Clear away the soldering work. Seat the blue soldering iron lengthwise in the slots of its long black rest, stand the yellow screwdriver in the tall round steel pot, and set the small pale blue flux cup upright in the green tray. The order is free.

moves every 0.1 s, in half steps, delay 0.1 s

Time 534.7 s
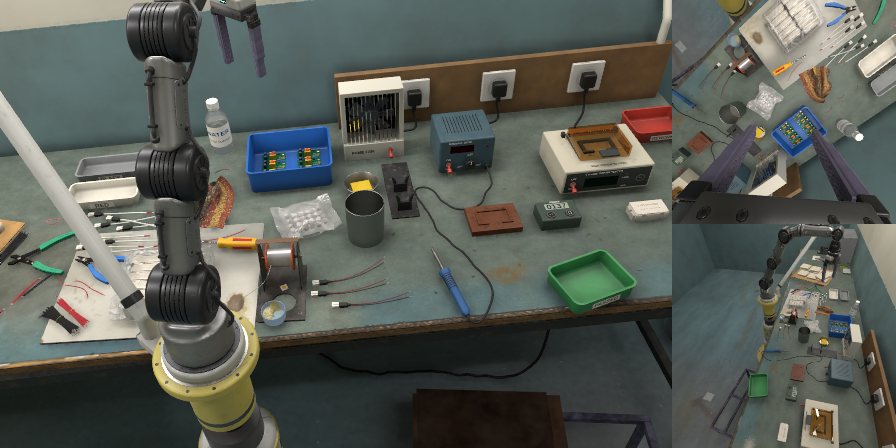C543 R448642517500600500424500565080e438588445

hold
R498518493500494500500
R493548481500486500464
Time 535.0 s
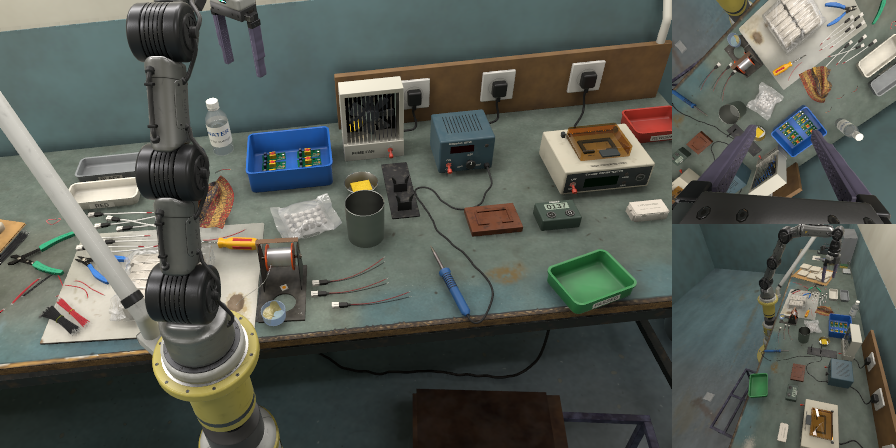C543 R448644516500600500423500564080e438588444

R491566474502470499500
R489570474505452497500
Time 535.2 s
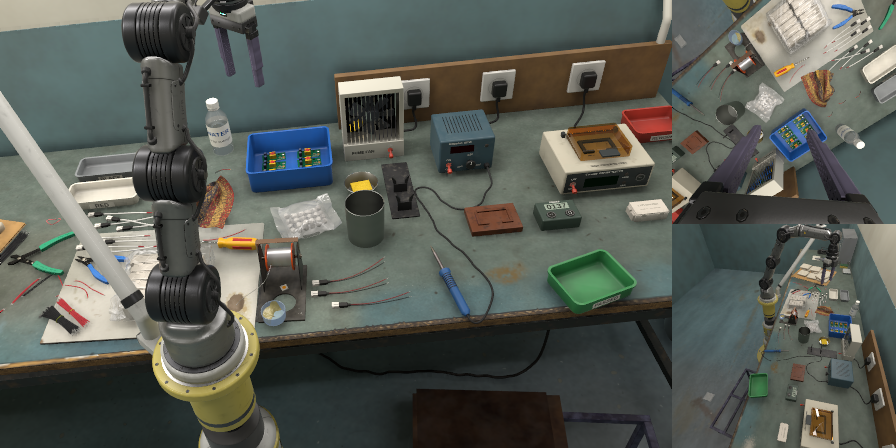C543 R447651513500600501417500556052e437586441

R488566476505442497500
R490562476504440499500
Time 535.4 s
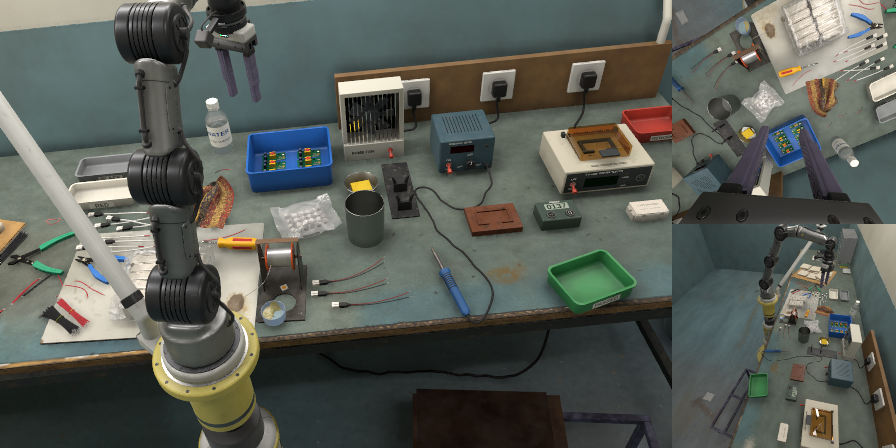C543 R446658511501600503407500536044e437585437

R491560479504440499500
R491558479504440499500
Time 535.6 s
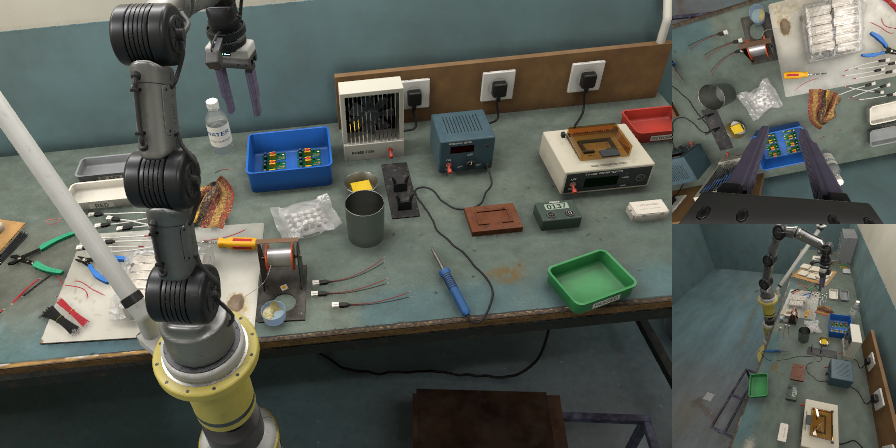C543 R445665508500600505401500515044e436584435

R490558478504440499500
R490558478504440499500
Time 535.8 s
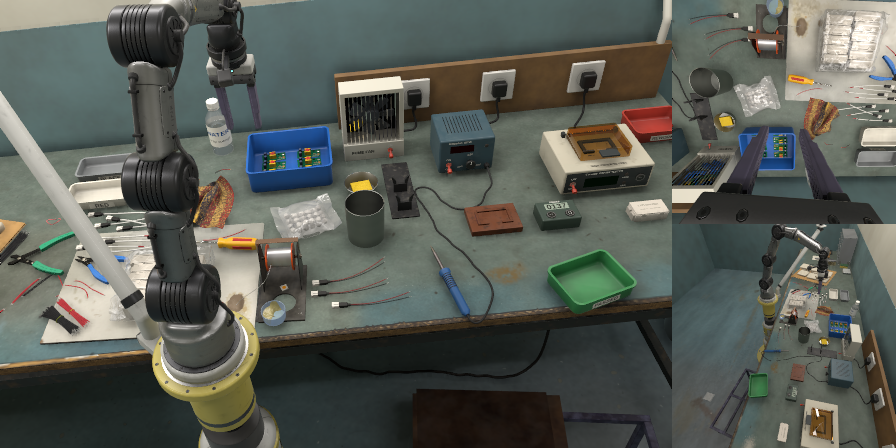C543 R444671506499600506400500492044e436584434

R490558478504440501500
R490558478506440502500
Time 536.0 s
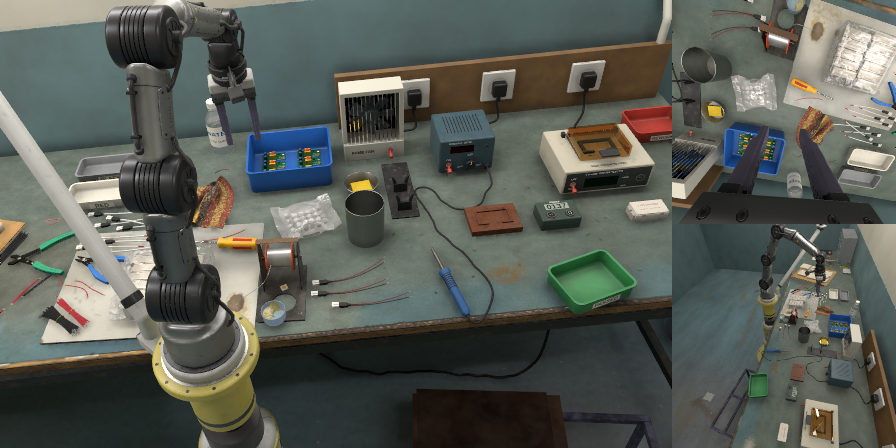C543 R442678504498600508405500469044e436584433

R490558478505440504500
R490558478503440503500
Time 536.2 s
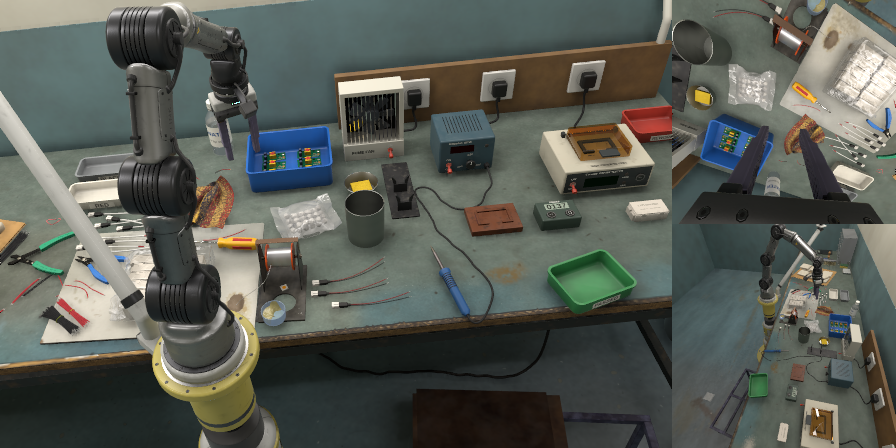C543 R441684501495599509414500449044e437585433

R490558476503440503500
R488558476503440503500
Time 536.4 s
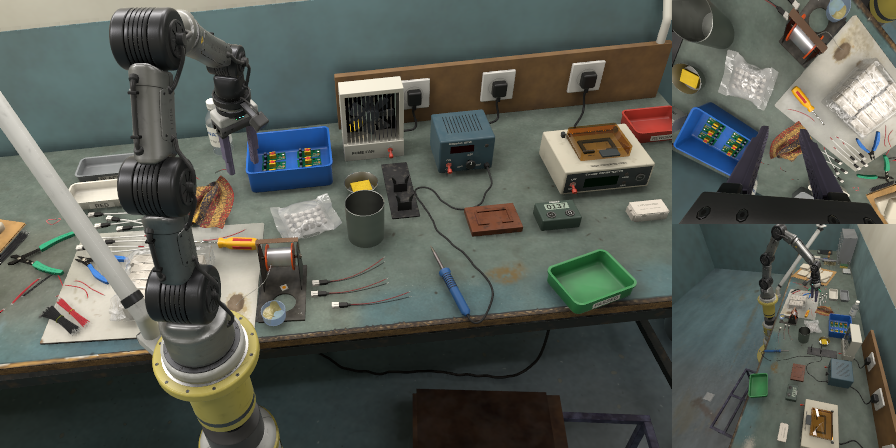C543 R440691499492599508428500431044e437586435

R488558476503440503500
R490558476503438503500
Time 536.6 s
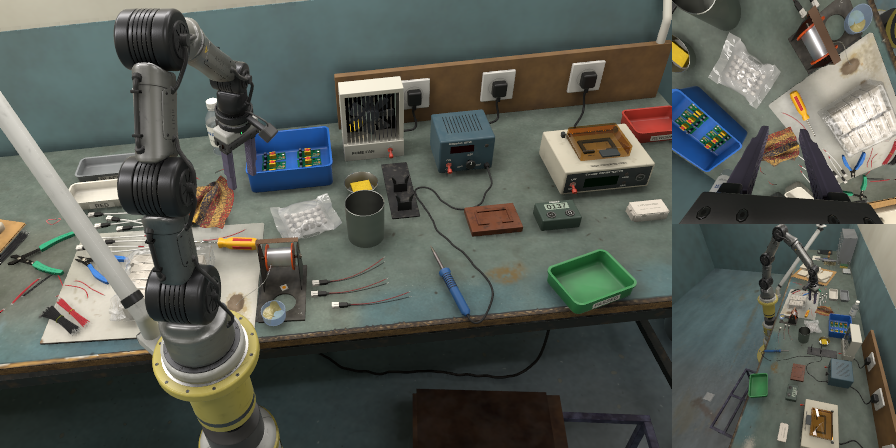C543 R439697496489599507445500416044e438587437

R488564476503438505500
R486574475501440504500
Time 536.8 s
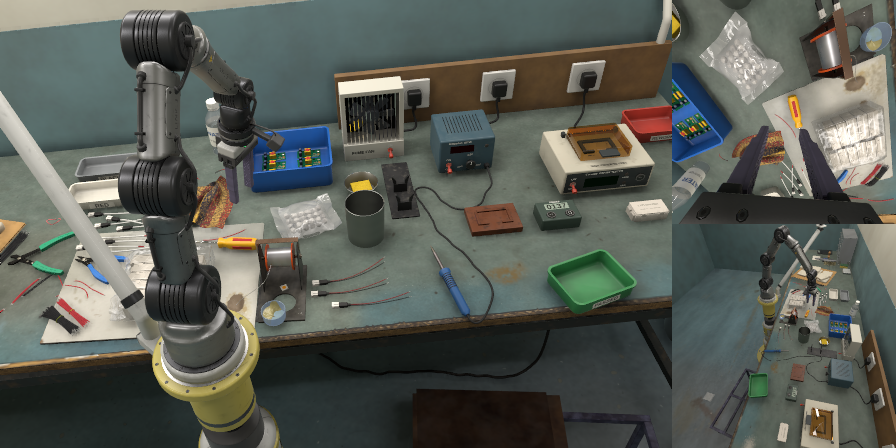C543 R438704493485599505466500406044e439589441

R488576478501454502500
R490574483501474502500
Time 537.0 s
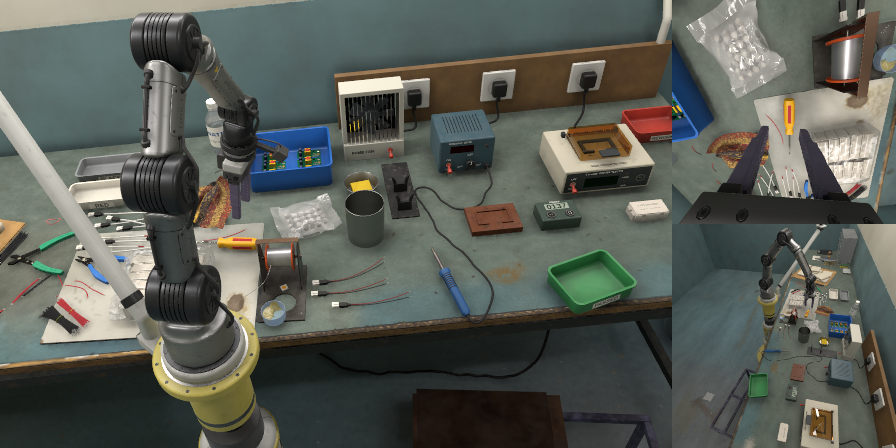C543 R436713491484599503484500401044e440593446

R495554490501488502500
R497530495500496500500
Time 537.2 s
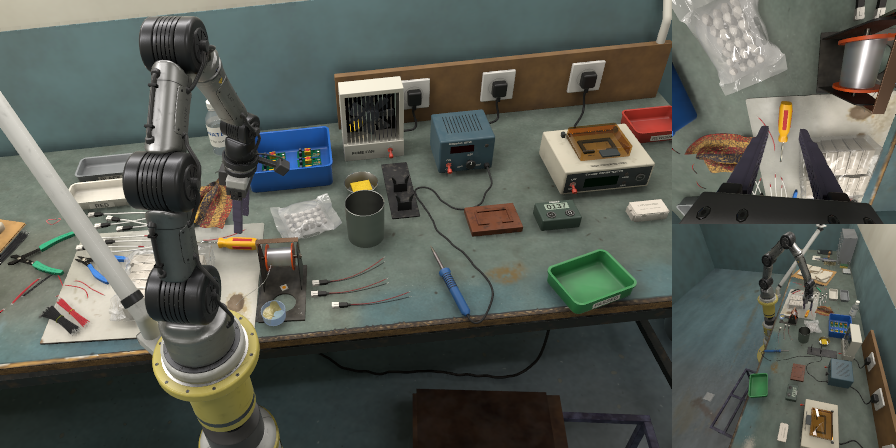C543 R436719489482598502489500401044e440596450

R498510499
hold
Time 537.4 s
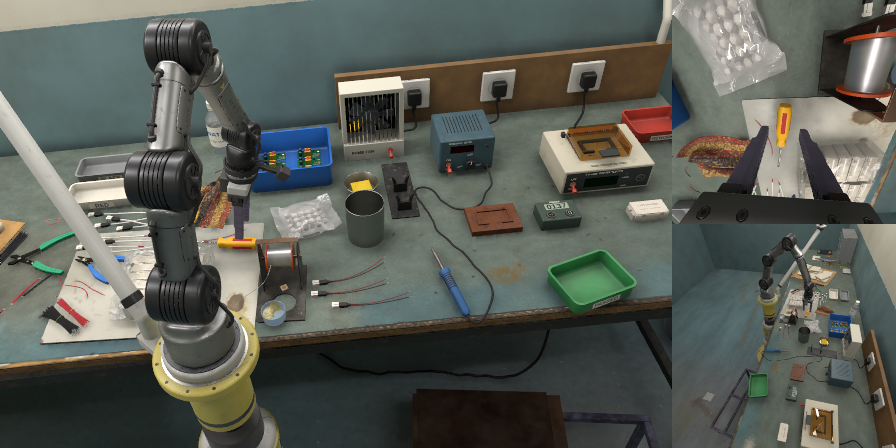C543 R435721489483599502489500401044e440597451

hold
R500504500
R498520501
